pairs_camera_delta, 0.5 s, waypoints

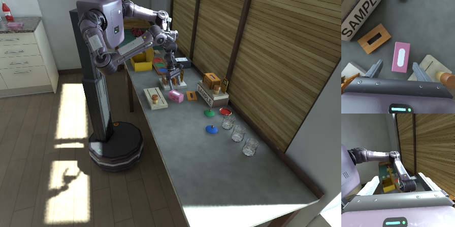R -29 -499 1234, -1 -56 83, 99 9 8, 110. L 35 -213 1548, 21 88 42, -62 46 -64, 84. Base. Camera 1691, 6 -79 -61

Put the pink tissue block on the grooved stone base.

R: position x=+0 y=+0 z=+0 rotation rx=-0.1 ry=+0.0 rz=+0.0 | L: position x=+9 y=+33 z=-1 rotation rx=-0.5 ry=+2.7 rz=+1.4 | base forward=+0 left=+0 turn_left=+0.0
